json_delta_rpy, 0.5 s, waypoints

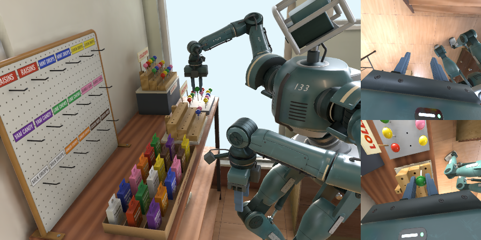R 231 -534 168, -1 -2 -100, -82 57 0, 24. L 436 217 124, 0 0 -100, -72 -69 0, 53. Base. Camera 775 756 686, -29 -85 -44, -93 36 -9

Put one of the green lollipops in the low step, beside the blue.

{"right": {"position": {"x": 52.3, "y": 98.9, "z": 6.4}, "rotation": {"roll": -1.1, "pitch": -0.2, "yaw": 0.0}, "grip": 0.19}, "left": {"position": {"x": 0.0, "y": 0.0, "z": -0.3}}, "base": {"forward": 0.0, "left": -0.1, "turn_left": 0.0}}
